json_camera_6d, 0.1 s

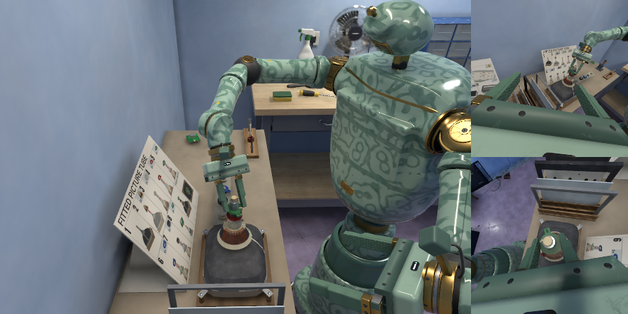R -3 123 874, 23 97 -3, -92 21 -33, 38. L 150 155 505, -77 -5 64, 61 -38 70, 110. Base. Camera 1620, -1 -83 -56
{"right": {"position": [-0.003, 0.123, 0.874], "rotation": [0.311, -0.098, -0.945, -0.922, 0.210, -0.326], "gripper": 0.038}, "left": {"position": [0.150, 0.155, 0.505], "rotation": [-0.205, -0.924, -0.323, 0.610, -0.379, 0.696], "gripper": 0.110}, "base": [0.000, 0.000, 0.000]}

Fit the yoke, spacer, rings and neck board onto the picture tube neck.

{"right": {"position": [-0.003, 0.136, 0.883], "rotation": [0.311, -0.098, -0.945, -0.922, 0.210, -0.326], "gripper": 0.028}, "left": {"position": [0.151, 0.154, 0.505], "rotation": [-0.205, -0.924, -0.323, 0.610, -0.379, 0.696], "gripper": 0.110}, "base": [0.000, 0.000, 0.000]}
